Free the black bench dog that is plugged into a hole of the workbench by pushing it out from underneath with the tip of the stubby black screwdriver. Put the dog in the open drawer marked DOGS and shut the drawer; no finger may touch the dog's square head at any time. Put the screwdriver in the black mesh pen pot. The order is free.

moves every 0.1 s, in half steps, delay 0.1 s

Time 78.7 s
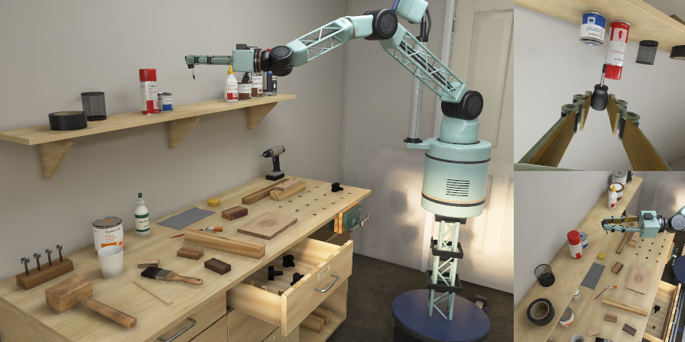C515 R437506697401498517483500401034e625474734

B432522500
B431523501
B431523500
B431523500
B432523500
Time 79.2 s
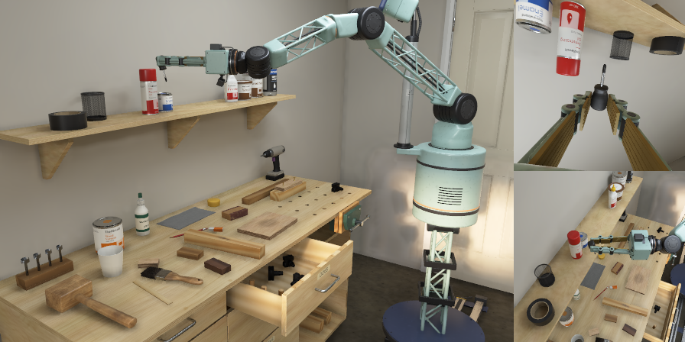C515 R416506666402498517483501402034e603474704

B434522501
B438520500
B443519500
B448517500
B454515500
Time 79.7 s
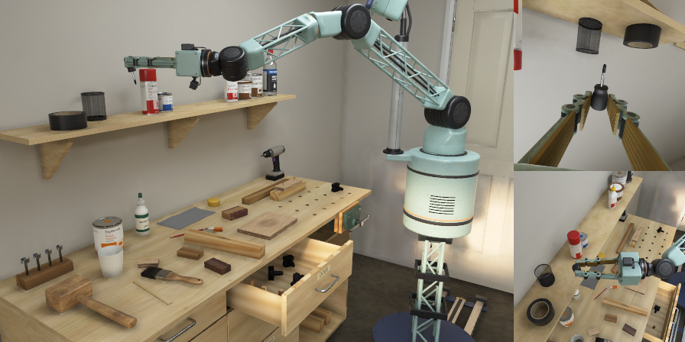C515 R396506638402498518482501402034e582474675

B461513500
B468511501
B476508500
B484505500
B493502500
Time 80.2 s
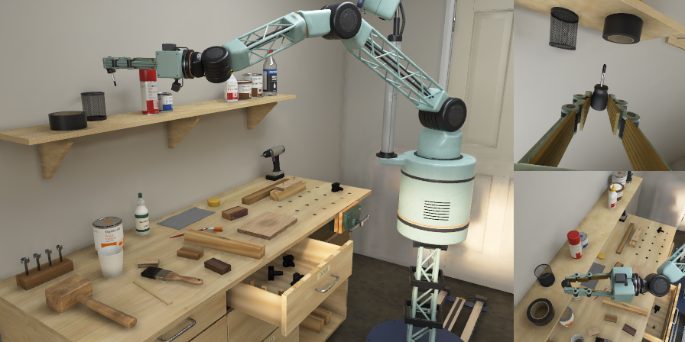C515 R384507622402498518482501402034e570474657

B498501492
B501500477
B500500464
R497500505500496500500 B500500462
R500498502 B499500474
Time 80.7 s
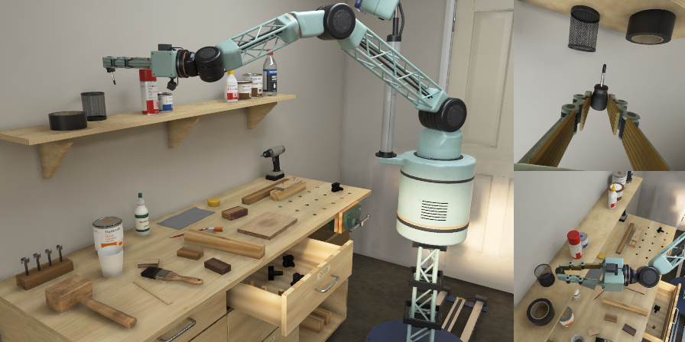C515 R379506644403498524476500403034e567475663

hold
hold
hold
hold
hold
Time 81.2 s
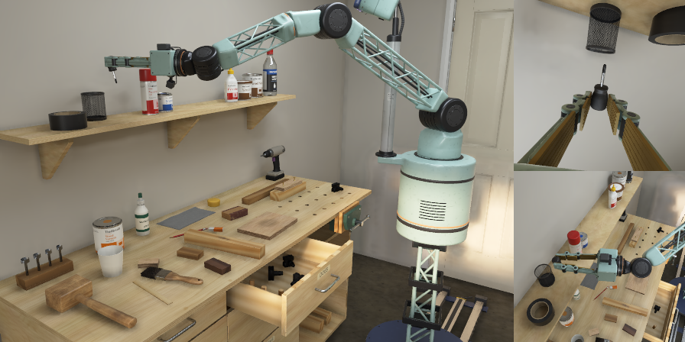C515 R377506653404498527473501404034e565474670

hold
hold
hold
hold
R475502509
R451504519
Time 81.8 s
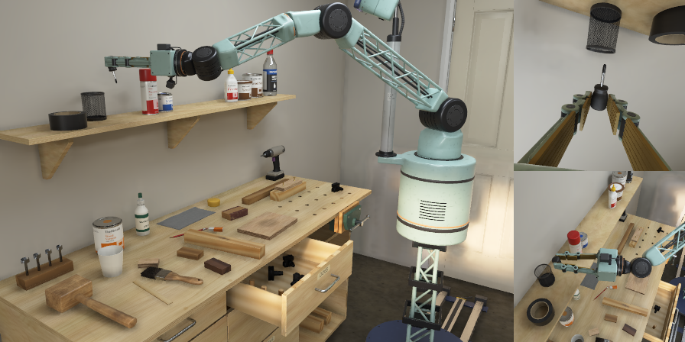C515 R377506653404498526474500404034e565474670

R424510528
R418508531
R420508531501498504500
R430512529
R453524521
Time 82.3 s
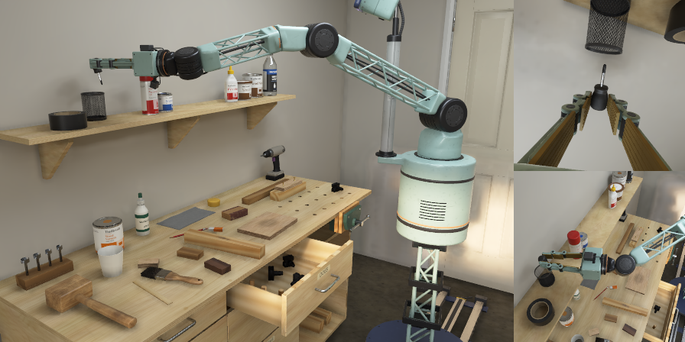C515 R358509661404501528472500404034e550497673

R472540513
R491556506501500504500
R504568499
R511558496
R510548498
